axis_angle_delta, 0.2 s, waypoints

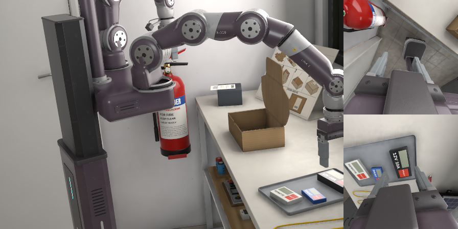R 442 -552 85, 0 0 -100, 100 -9 0, 72. L 354 315 287, 1 0 -100, 0 -100 0, 70. Base. Camera -494 -1555 676, 39 87 -30, 90 -43 -10

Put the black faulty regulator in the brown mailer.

right position: 0.3 0.2 -2.7; rotation: 0.03 0.05 1.00 1.0
left position: 0.0 0.0 0.0; rotation: -0.99 -0.11 0.03 0.1
base: 0.0 0.0 0.0
